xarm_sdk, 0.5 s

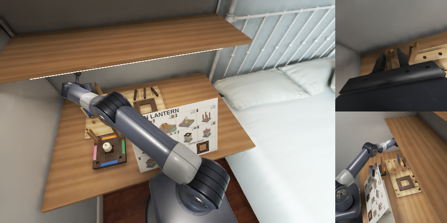R 753 437 141, 78 1 -62, 1 -100 -1, 34. Base. Camera 13 135 735, 58 -17 -80, -28 -96 0
arm.set_servo_cartesian([753.5, 436.7, 140.7, -179.5, -51.5, 0.2])
arm.set_gripper_position(266)
base.move(0.0, 0.0, 0.0)

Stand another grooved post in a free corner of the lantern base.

arm.set_servo_cartesian([755.8, 436.6, 139.0, -179.0, -52.2, -0.7])
arm.set_gripper_position(3)
base.move(-0.1, 0.1, 0.0)
